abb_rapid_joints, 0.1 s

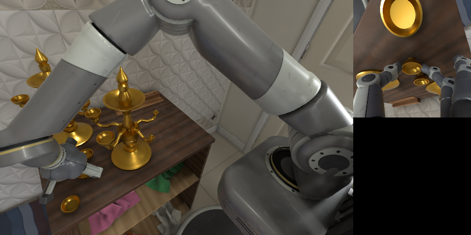R joints -31 54 33 92 -79 70 29, 486 419 35, 29 -24 -93, 69 72 3, 42, tips 0 -35 175, 30 103 173, 0 31 178, -30 103 173. Torso joints 735. Base. Camera 57 399 571, 59 -50 -63, -59 -80 8
MoveAbsJ [-30.8,53.7,33.4,92.4,-79.5,69.6,29.4], vmax, fine, tool0;
g_MoveTo 42.2;
Set_thumb [0.0,-34.8,175.3];
Set_index [30.3,102.9,172.9];
Set_middle [0.0,30.8,177.6];
Set_ring [-30.3,102.6,172.9];
Set_torso [735.1];
Set_base [0.0,0.0,0.0];

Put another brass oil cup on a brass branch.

g_MoveTo 27.7;
Set_thumb [0.0,-20.3,171.3];
Set_index [30.3,99.3,175.0];
Set_middle [0.0,8.7,170.6];
Set_ring [-30.3,99.1,175.0];
Set_base [0.1,0.0,0.0];
